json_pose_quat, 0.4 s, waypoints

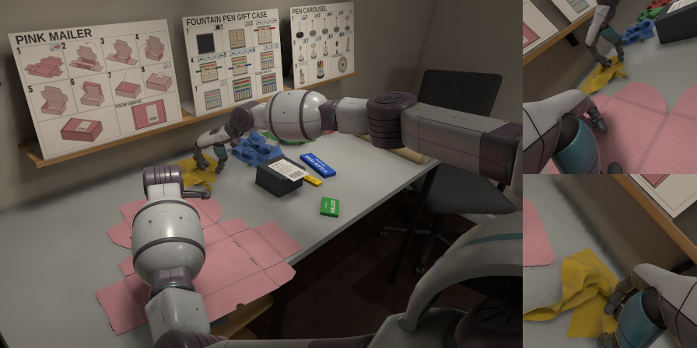R 1026 -284 22, 8 -12 -99, 91 42 2, 30, tips 22 32 153, 30 83 154, 6 81 154. L 875 -27 3, 3 -2 -100, -79 61 -3, 35, tips 28 -18 133, 25 -92 135, 8 -54 93. Base. Camera 109 525 763, 55 -65 -52, -72 -69 10
{"right": {"position": [1.026, -0.284, 0.022], "rotation": [0.067, 0.537, 0.840, -0.030], "gripper": 0.030, "thumb": [0.022, 0.032, 0.153], "index": [0.030, 0.083, 0.154], "middle": [0.006, 0.081, 0.154]}, "left": {"position": [0.875, -0.027, 0.003], "rotation": [0.008, -0.442, 0.897, -0.014], "gripper": 0.035, "thumb": [0.028, -0.018, 0.133], "index": [0.025, -0.092, 0.135], "middle": [0.008, -0.054, 0.093]}, "base": [0.000, 0.000, 0.000]}

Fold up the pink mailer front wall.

{"right": {"position": [1.027, -0.284, 0.017], "rotation": [0.066, 0.536, 0.841, -0.033], "gripper": 0.018, "thumb": [0.021, 0.037, 0.153], "index": [0.029, 0.074, 0.155], "middle": [0.006, 0.075, 0.154]}, "left": {"position": [0.874, -0.025, -0.014], "rotation": [0.010, -0.443, 0.896, -0.020], "gripper": 0.039, "thumb": [0.029, -0.013, 0.132], "middle": [0.008, -0.054, 0.094]}}
